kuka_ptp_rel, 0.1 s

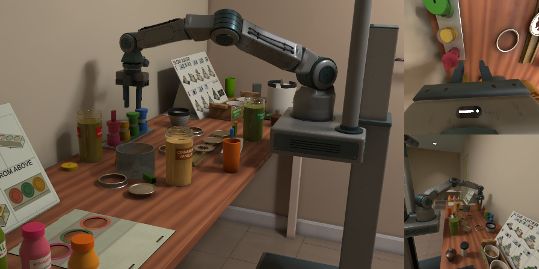R joints -43 63 -56 65 50 74 83, 681 203 167, 1 1 -100, -100 1 -1, 36. Torso joints 556. Base. Camera -125 1772 569, 31 -91 -28, -94 -33 3

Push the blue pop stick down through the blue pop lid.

PTP_REL {A1 -3.49, A2 -2.05, A3 -1.21, A4 6.67, A5 0.29, A6 -2.50, A7 -2.42}
